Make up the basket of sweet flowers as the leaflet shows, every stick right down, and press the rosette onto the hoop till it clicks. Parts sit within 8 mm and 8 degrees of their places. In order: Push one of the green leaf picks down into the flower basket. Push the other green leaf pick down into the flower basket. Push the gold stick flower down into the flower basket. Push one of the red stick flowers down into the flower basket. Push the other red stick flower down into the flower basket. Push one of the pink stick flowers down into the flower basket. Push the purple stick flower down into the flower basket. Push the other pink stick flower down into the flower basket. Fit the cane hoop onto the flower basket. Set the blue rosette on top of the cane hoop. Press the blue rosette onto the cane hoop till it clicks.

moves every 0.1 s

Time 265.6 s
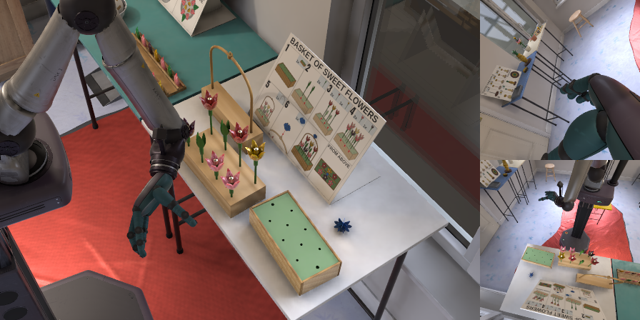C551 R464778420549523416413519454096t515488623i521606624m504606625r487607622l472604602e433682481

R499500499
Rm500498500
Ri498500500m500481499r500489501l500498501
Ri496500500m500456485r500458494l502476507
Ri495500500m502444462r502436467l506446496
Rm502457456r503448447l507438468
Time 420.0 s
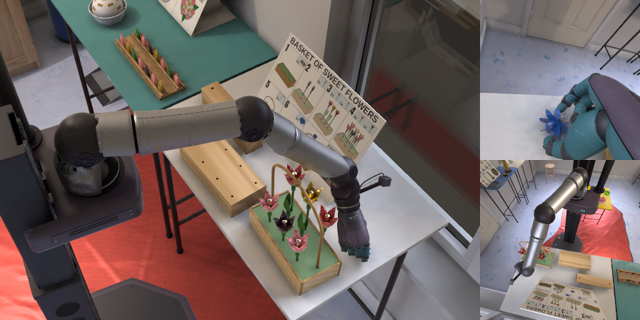C551 R582866465520598502509500400024t515519624i515573625m507544571r490540563l479540557e506753478

R499464503
R499451506
R498439509
R497433511e491446505
R496430512
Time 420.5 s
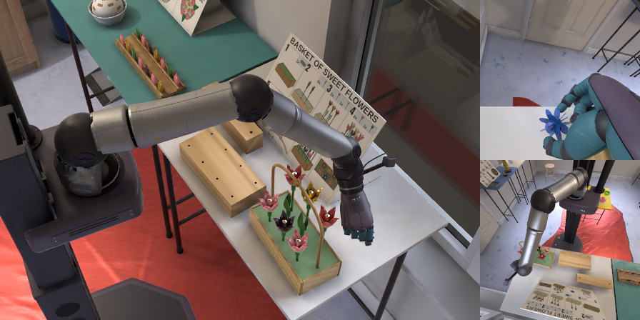C551 R582847468521598502509500400024t515519624i515573625m507544571r490540563l479540557e504735478

R493429511
R490429510
R486430508
R482431506
R477432503e472446496
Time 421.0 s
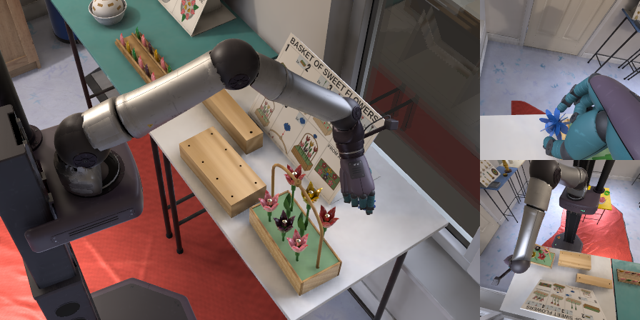C551 R579821471521598502509500400024t515519624i514573625m507544571r490540563l479540557e497712477

R473433501e468447496
R468435500
R464438499
R459442498
R454448496
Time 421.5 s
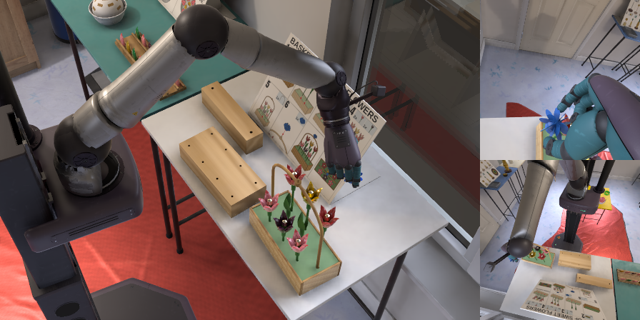C551 R565792472521598502509500400024t515519624i515573625m507544571r490540563l479540557e481690474

R449459496
R445474495
R445490495
R450504495
R460512496
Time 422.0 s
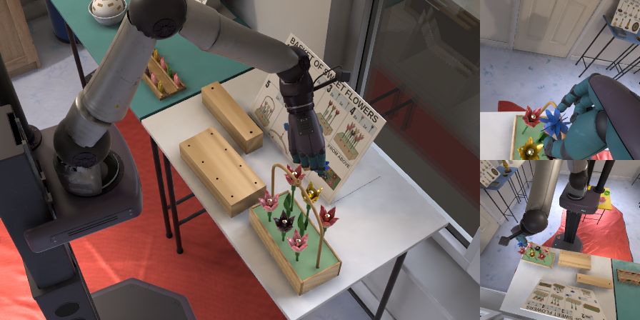C551 R544782470521598502509500400024t515519624i514573625m507544571r490540563l479540557e465676471

R474514497
R485511498
R493508498
R496504498
Rt499504500i501495500m500500499r500501499
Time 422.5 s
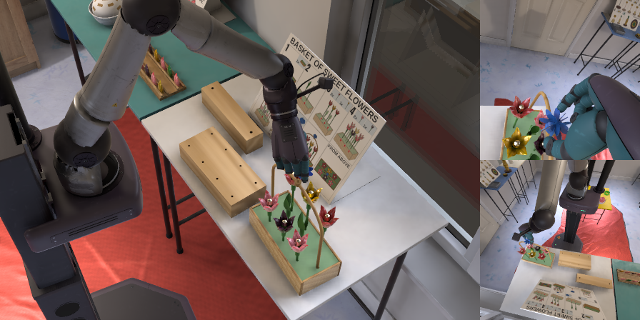C551 R537786470521598502509500400024t515519624i514573625m507544571r490540563l479540557e463675471

R498500499
hold
hold
R497501499
R496502498
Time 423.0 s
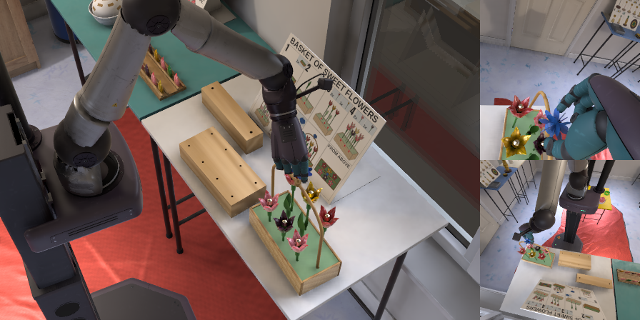C551 R537787469520598502509500400024t514519624i515573626m507544570r491541562l479540556e463675471

R494504498
R494504498
R495504498
R497503499
R498505499
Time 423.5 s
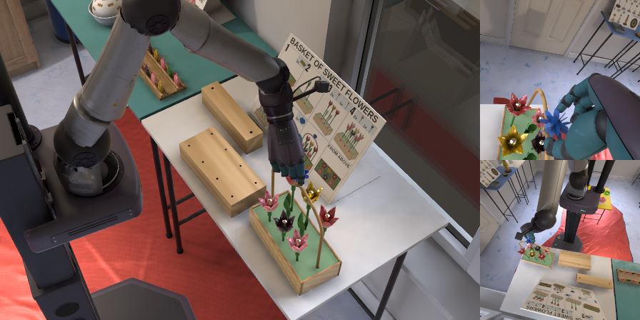C551 R535788469521598502509500400024t514519624i515573626m507544570r491541562l479540556e463675471

R499506499
R499506499
R499505499
Rt501505499
hold
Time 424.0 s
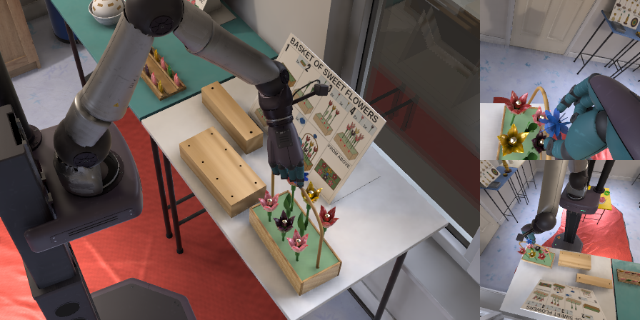C551 R535791469520598502509500400024t514519624i515573626m507544570r491541562l479540556e464676471

hold
hold
R500499499t500502500i500498500
R500497500t499500500i500499500
R499492500500500499500t500498500i500502500
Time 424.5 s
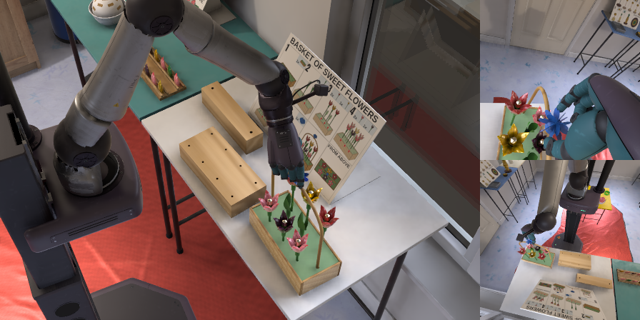C551 R535790469520598502509500400025t515519624i515574626m507544570r491541562l479540556e464676471

R498487502t500496500i500504500
R497482508500500498500t500491500i500511499m500500501r500500501l500500501
R497480515t500493500i500509499m500500503r500500502l500500502
R497485520500500498500t500496500i500505499
R496493521500500498500t501500500m500500503r499500502
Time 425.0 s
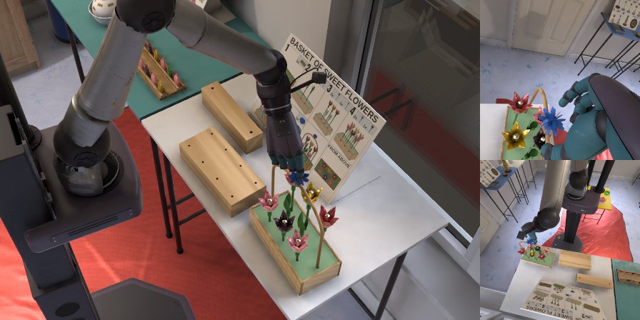C551 R534785472522597502509500400037t514511624i515583625m507543572r491541563l479540558e460674471

R497500516i500499500l500499501
R498504510r500499502
R499504504501500499500
Rl500500501
hold
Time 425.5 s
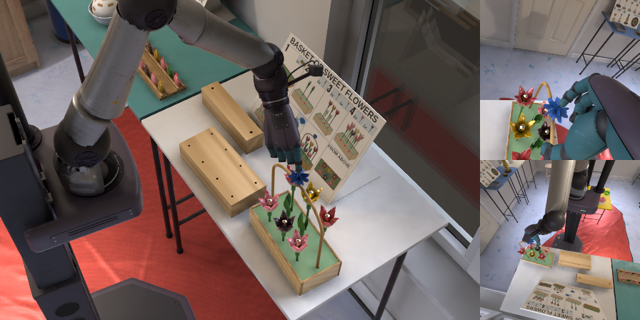C551 R534785478524597502509500400037t515511624i515583625m507543574r490540566l479539559e461674473

hold
hold
R500502498
R500504498
R501507498e504504506
R501508499
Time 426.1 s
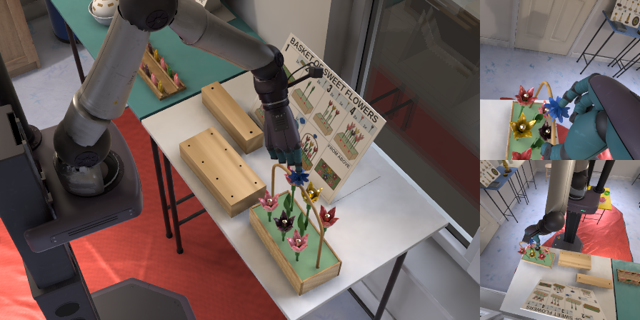C551 R534786478524597502509500400036t515511624i515582625m507543574r490540566l478539560e461675474

R500509500500500500500
R500512500
R500514499
R501515499i500500501
R501515500
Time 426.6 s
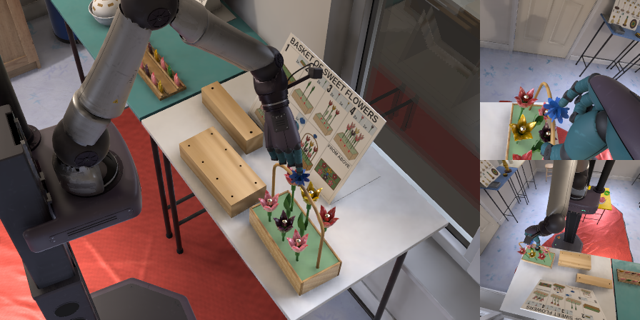C551 R534787477525597500509498400036t515511624i515582625m507543574r490540566l478539560e462676476

R501516500
hold
hold
Ri499501502
hold
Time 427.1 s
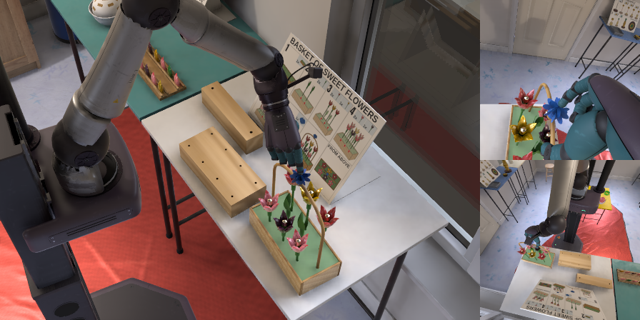C551 R535787478526597498509496400036t515511624i516581625m507543574r490540566l478539560e463676476

hold
R499510499i499502501
R498504498
R498497495505500498500
R498492491504500495500
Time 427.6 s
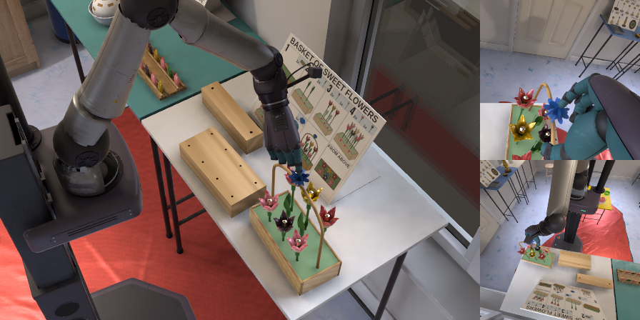C551 R534786477526597500509498400036t515511624i515582626m507543574r490540566l478539560e462675475

R499494484504500491500
R499500478503500489500
R498510478502500489500i501499499
R498518482502500490500t500505500i501501499
R499518489501499493500i500499499
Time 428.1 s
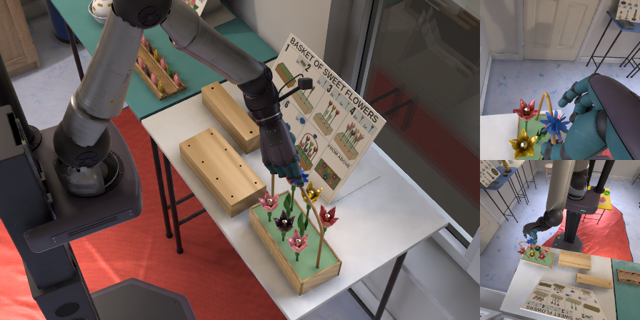C551 R535789470539592503508500400035t515513624i515583626m507543574r490540566l478539560e459673474

R499515494501500495500i500496500
Rt500504500
Ri500495500
Rt500503500i500495500
Rt500503500i500495500
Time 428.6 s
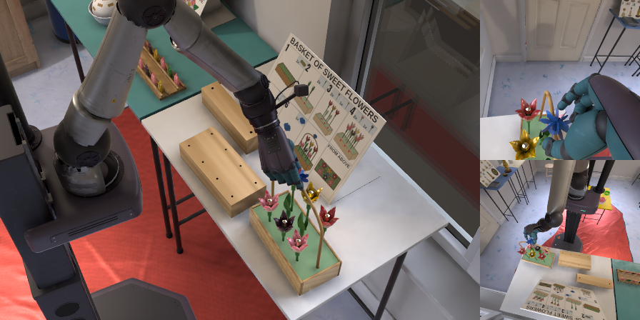C551 R535792469542591504509500400026t515518624i515576625m507543574r490540566l478539560e460675475

Rt500504500i500495500
Ri500495500
R500498500t500502500i500497500l500500499
R502496500t500502499i501496499m500500498r500501498l501500498
R502495501t500505499i501495499m500500497r500500497l501500497
R502495500i500495499
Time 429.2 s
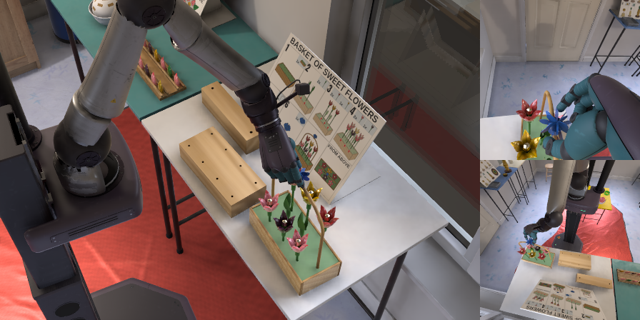C551 R535791470542591504508500400024t515519624i516573625m507543572r490540564l479539558e460674475

R501497500m500500498r500500497l500500498
hold
hold
hold
R501501500
R502502500
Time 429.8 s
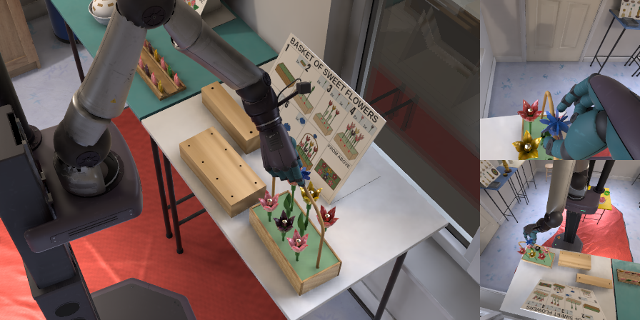C551 R536790470542591504508500400024t515519624i515573625m507543570r490540562l479539556e460674475

R502504500
R500504499
R499503499
hold
hold
R499500499
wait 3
Rt500503500i500497500m500500499
Rt500501500i500499500
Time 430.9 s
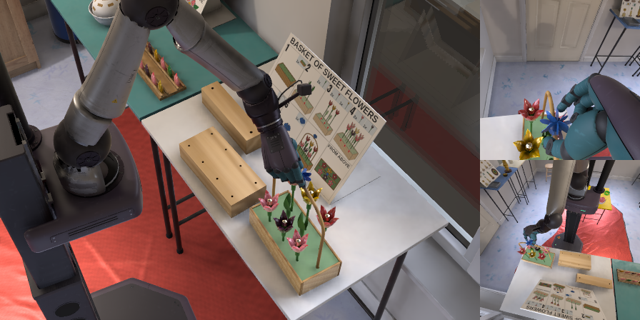C551 R536792470542591504508500400025t515519624i515574625m507544569r490540562l479539556e462675476

Rt500499500i500501500m500500501
Rt500498500i500501500m500500501
Rt500499500
R499499499t500498500i500502500
R499497499t500494500i500507500m500500501r500500501l500500501
R499494499m500500502r500500502l500500502
R499490499m500500503
R498482499t500498500r500500502l500500502
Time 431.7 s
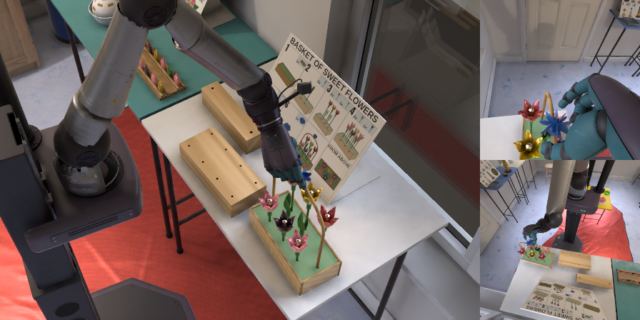C551 R536790470542591504508500400035t515512624i515581625m507543572r491540563l479539558e461675475

R496473499500500499500r500500502
R490463498500500494500
R483457497501500488500l500500501
R473457497501499483500r500500501
R466462497502500480500m500500501
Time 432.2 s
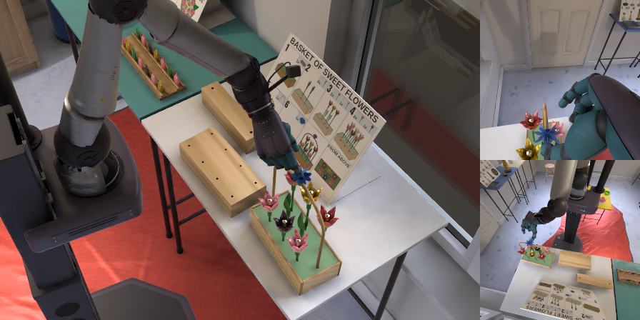C551 R533778470549587504509500400036t515511624i515582625m507543574r491540565l478539559e447668471

R463473496502500480500
R465483496502500483500
R472493497501500487500
R480497497501500492500
R488500498500500495500
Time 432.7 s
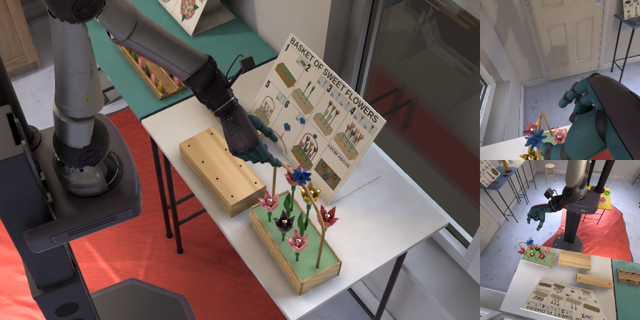C551 R520768468569572506509500400036t515511624i515582625m507543574r491540566l478539559e433664466

R495500499500500498500
hold
hold
hold
hold
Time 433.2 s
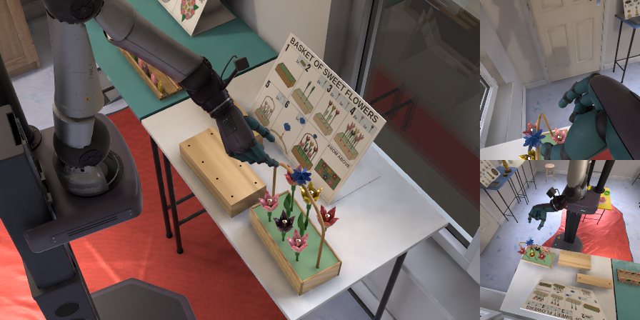C551 R519768468571571506509500400036t515511624i515582625m507543574r491540566l478539559e432664466

hold
hold
hold
hold
hold
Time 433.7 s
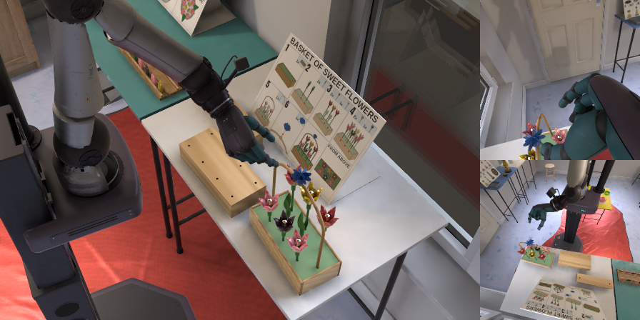C551 R519768468571571506509500400036t515511624i515582625m507543574r491540566l478539559e432664466

done
